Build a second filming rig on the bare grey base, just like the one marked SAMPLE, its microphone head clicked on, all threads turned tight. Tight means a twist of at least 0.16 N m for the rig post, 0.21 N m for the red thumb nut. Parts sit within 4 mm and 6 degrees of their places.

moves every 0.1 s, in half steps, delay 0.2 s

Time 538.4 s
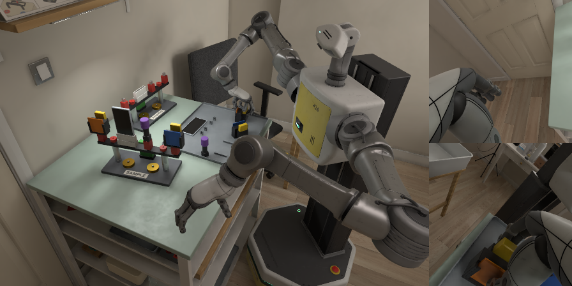C538 R535710585500600500594500465042t514522634i526581635m507581635r489547560e560620643 L494664381500600500597500525104t509510633i525388635m506387635r489387631e596631345

R502460501t501530491
R503464499t501530491
R501478498t501530491
Rt501530491
Rt501530491
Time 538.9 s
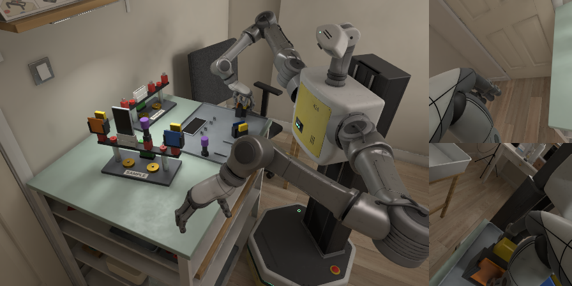C538 R535702585500600499594500465042t514522634i526581635m507581635r489547560e565620644 L494663381500600500597500525104t509510633i525388635m506387635r489387631e596631345

Rt501530491
Rt501530491
R500496500502498501500t501530491
R481492497502488501500t501530491
R459488491500474500500t501530491
R432480488500456500500t500530491
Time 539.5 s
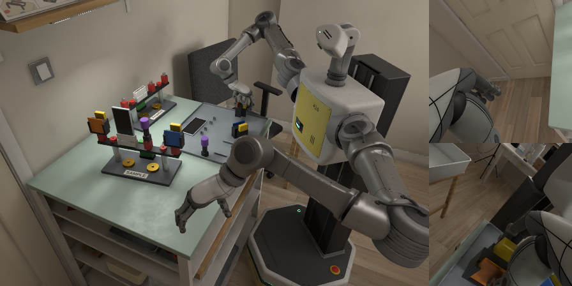C538 R534702585500600500594500466042t514522634i526581635m507581635r489547560e562619643 L494663381500600500597500525104t509510633i525388635m506387635r489387631e596631345

R408474484500442500500t500530491
R394466481500434500500t500530491
R390462481500430500500t500530491
R387458481501430503500t500530491
R387456481501430503500t500530491
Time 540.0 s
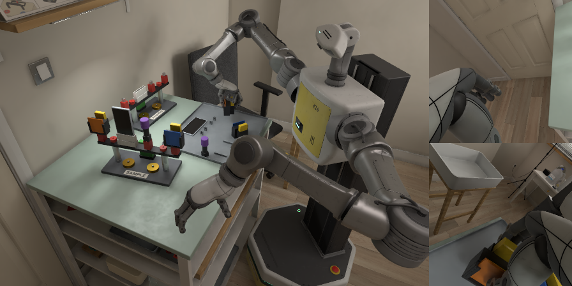C538 R512696581501600499599499513042t514522634i526581635m507581635r489547560e535615631 L494664381500600500597500525104t509510633i525388635m506387635r489387631e596631345

R387454481501428503500t500530491
R387454481501428503500t500530491
R389454482501430503500t500530491e445466429
R387452481503428504500t500530491m499485495e455454428
R387450481503428504500t500530491e464450428
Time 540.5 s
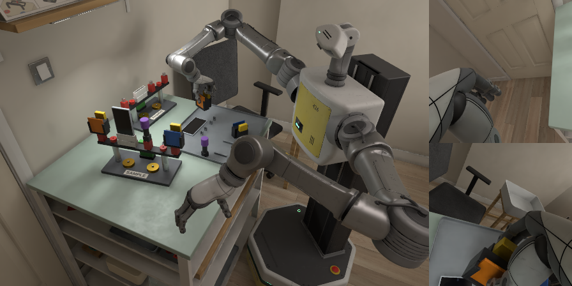C538 R481685576501600499571500570042t514522634i526581635m507581635r489547560e516609614 L494664381500600500597500525104t509510633i525388635m506387635r489387631e596631345

R386452483503428504500t500530491e473460437
R387454486501428503500t500530491e479472447
R387454486501428503500t500530491
R385456485500428504500t500530491
R386458483500428504500t500530491
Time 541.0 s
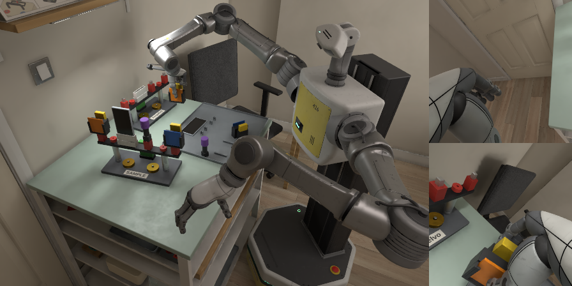C538 R450673571502600500513500599042t514522634i526581635m507581635r489547560e509600599 L494664381500600500597500525104t509510633i525388635m506387635r489387631e596631345

R386462483500428504500t500530491
R387466486500428504500t500530491
R387474486500428504500t500530491
R387482486500428504500t500530491i499485497
R393494487499432506500t500530491
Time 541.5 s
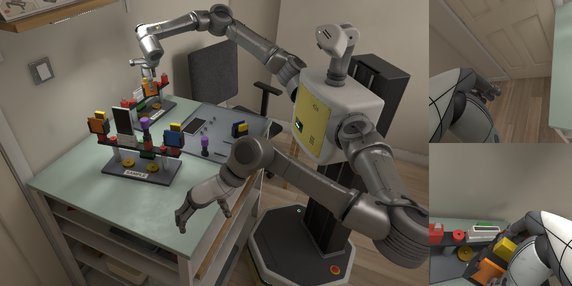C538 R420664566502600500450501586042t514522634i525581635m507581635r489547560e504601591 L494664381500600500597500525104t509510633i525388635m506387635r489387631e596631345

R403504490499440506500t500530491
R428512495499454506500t499530491
R451514498500468504500t499530491
R477508501500484504500t499530491
Rt499530491
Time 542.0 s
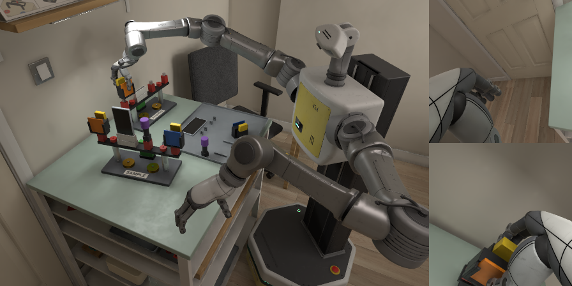C538 R394665563501600501412501548042t514522634i526580635m507581635r489547560e497611586 L494664381500600500597500525104t509510633i525388635m506387635r489387631e596631345

R503496504498500504500t499530491
Rt499530491
Rt499530491
Rt499530491
Rt499530491
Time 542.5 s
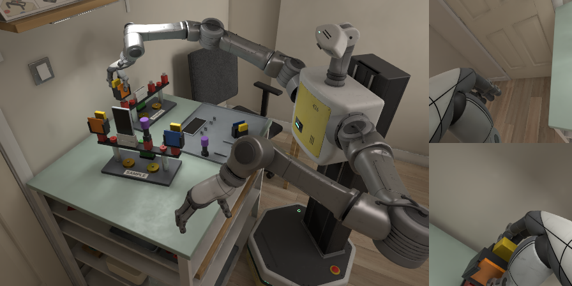C538 R393665563499600500411499546042t514522634i526580635m507581635r489547560e497612586 L494663381500600500597500525104t509510633i525388635m506387635r489387631e597631345

Rt499530491
R504498500t499530491
R504504500t499530491
R504510500t499530491
R502512501t499530491
R502510501t499530491
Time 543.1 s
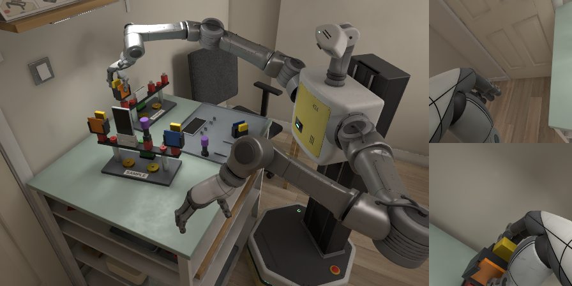C538 R393666563499600500411499546042t514522634i526580635m507581635r489547560e497612587 L494664381500600500597500525104t509510633i525388635m506387635r489387631e596631345

Rt499530491
Rt499530491
R504496502t499530491
Rt499530491
Rt499530491
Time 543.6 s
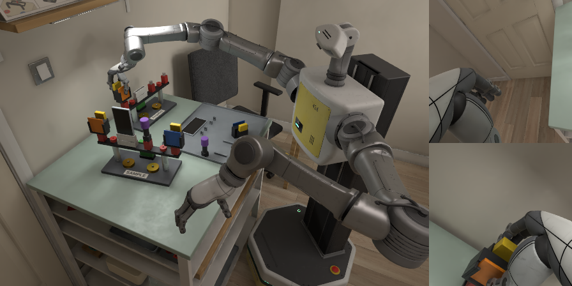C538 R393669563499600500411499546042t514522634i526580635m507581635r489547560e497613587 L494664381500600500597500525104t509510633i525388635m506387635r489387631e596631345

Rt499530491
Rt499530491
R504494500t499530491
Rt499530491
Rt499530491
Rt499530491
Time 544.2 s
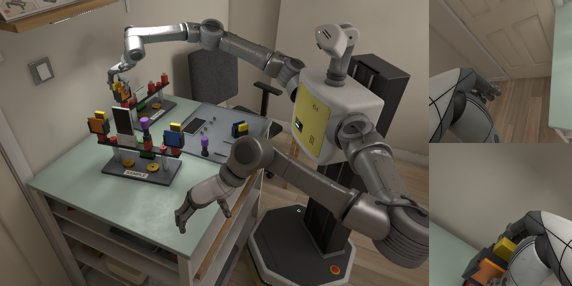C538 R393668563499600500411499546042t514522634i526580635m507581635r489547560e497613587 L494664381500600500597500525104t509510633i525388635m506387635r489387631e596631345

Rt499530491i498485497m500485495
R502504501t499530491
R502514501t499530491
R503516499t499530491
Rt499530491
R504500500t499515497i499492499m500492498
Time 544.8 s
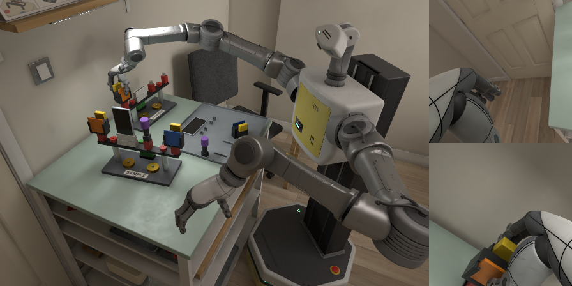C538 R393671563499600500411499546042t514522634i526580635m508581635r489547560e497614587 L494664381500600500597500525104t509510633i525388635m506387635r489387631e596631345

Rt500499500i500499500m500499500
Ri500501500m500501500
hold
Rt500501500i500501500m500501500
Rt500500499i500501500m500501500
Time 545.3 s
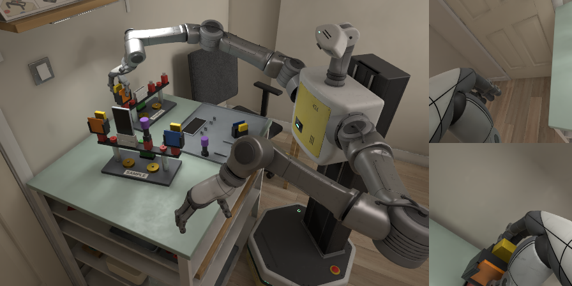C538 R393671563499600500411499546047t514520634i526582635m508583635r489547560e497614587 L494664381500600500597500525104t509510633i525388635m506387635r489387631e597631345

Rt499496500i500505500m500505500
Rt498491500i500509500m499509500r500498505
Rt499491500
R502498501t499495500i500504500m499504500r500499506
Rm500500501r500499506
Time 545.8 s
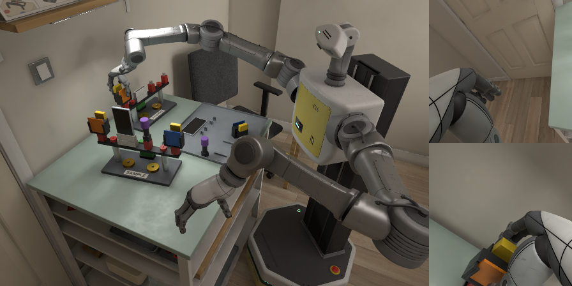C538 R393671563499600500411499546062t512512634i526590635m507591635r489545564e497614587 L494664381500600500597500525104t509510633i525388635m506387635r489387631e596631345

Rm500499500r500499505
Rr500499504
hold
hold
R504476502
R504452502
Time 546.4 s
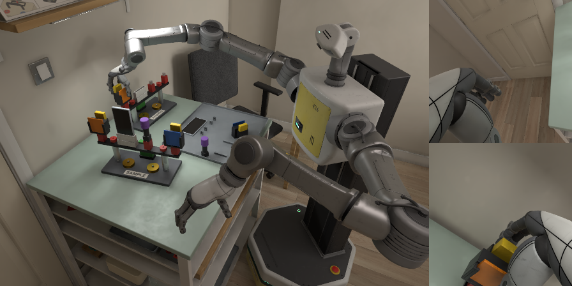C538 R393671563499600500411499546064t512511634i526591635m507590635r489544571e497614587 L494664381500600500597500525104t509510633i525388635m506387635r489387631e596631345

R507438499500504500500
R514436499500510500500
R524442497500522500500
R536452497500532500500
R548464492500542500500
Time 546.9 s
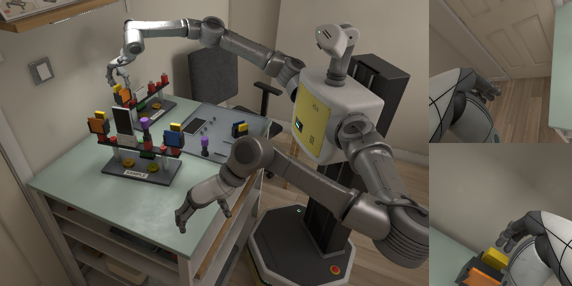C538 R395658563499600500414499551064t512511634i526591635m507590635r489544571e498608585 L494664381500600500597500525104t509510633i525388635m506387635r489387631e596631345

R557476492500552500500
R567488491501562498500
R573500492501566498500
R574508490501568498500
R576514491499570497500
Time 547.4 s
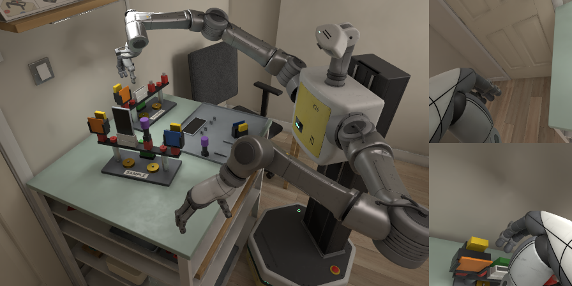C538 R409652561498600500445499584064t512511634i526591635m507590635r489544571e501600582 L494664381500600500597500525104t509510633i525388635m506387635r489387631e596631345

R576520491500570496500
R576524491500570496500e491500470
R576528489500570496500e493496471
R576528491499570497500e495496479
R576530491499570497500e493506492
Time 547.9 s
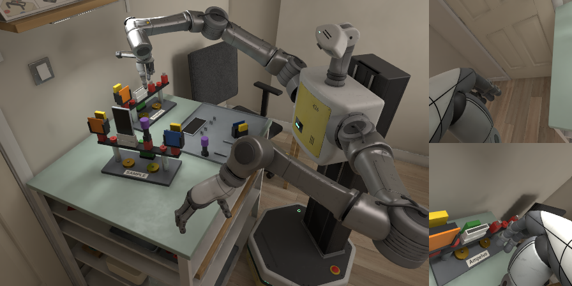C538 R428657558499600500506500600064t512511634i526591635m507590635r489544571e500598578 L494664381500600500597500525104t509510633i525388635m506387635r489387631e596631345

R577534492499572497500
R576536494499572497500
R574538495499570497500
R575538493499570497500
R576538491497570496500e506522540
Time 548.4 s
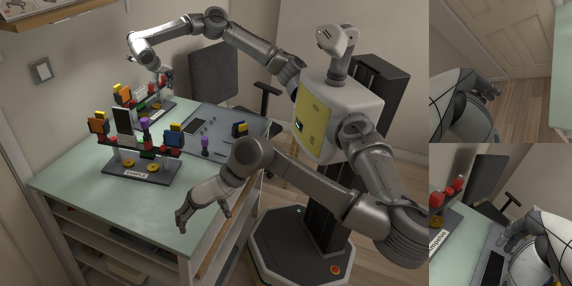C538 R447665555498600501565501576064t512511634i526591635m507590635r489544571e500601583 L494664381500600500597500525104t509510633i525388635m506387635r489387631e596631345

R576540491497570496500
R577540492497570496500
R577542492496570498500
R576544491498572499500
R575544493498572499500
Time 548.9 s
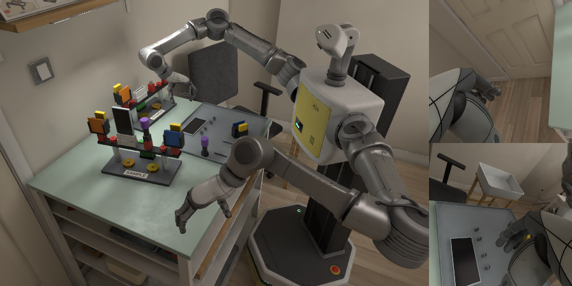C538 R467676552499600501597500523064t512511634i526591635m507590635r489544571e505605597 L494664381500600500597500525104t509510633i525388635m506387635r489387631e596631345

R576542491496570498500
R571540491496566498500
R565536494496560498500
R549528495496544498500
R534520496496530498500
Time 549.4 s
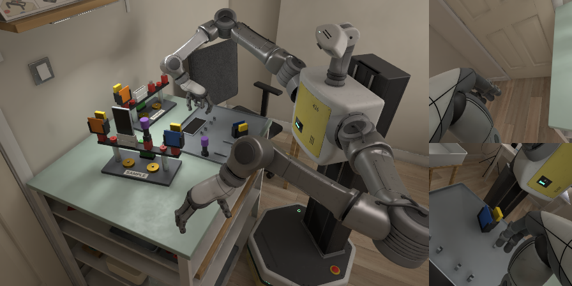C538 R485687550499600501593501462064t512511634i526591635m507590635r489544571e517610615 L494663381500600500597500525104t509510633i525388635m506387635r489387631e596631345

R517510498498516499500
R507502499
hold
hold
hold
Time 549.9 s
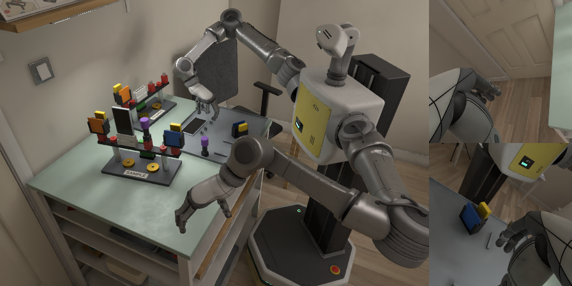C538 R491690549500600500584500445064t512511634i526591635m507590635r489544571e520611619 L494664381500600500597500525104t509510633i525388635m506387635r489387631e596631345

hold
R502500501
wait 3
B496499503
B484496510
B469492520
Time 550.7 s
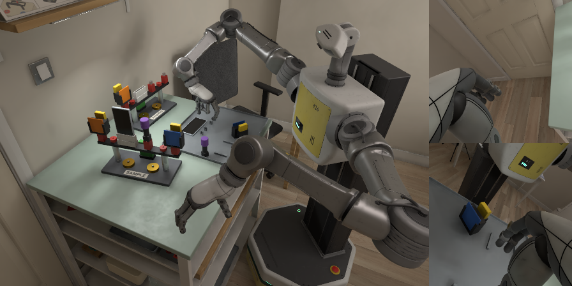C538 R491691549500600500584500446064t512511634i526591635m507590635r489544571e520611619 L495664381501600500597499526104t509510633i525388635m506387635r489387631e597631345

B457489529
B451487533
B451488532
B459490527
B473493519
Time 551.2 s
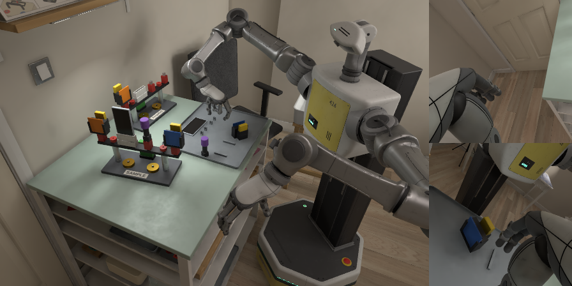C538 R508690548500600500589500454064t512511634i526591635m507590635r489544571e529611620 L528663381500600500594500535104t509510633i525388635m506387635r489387631e632631355

hold
hold
hold
hold
hold
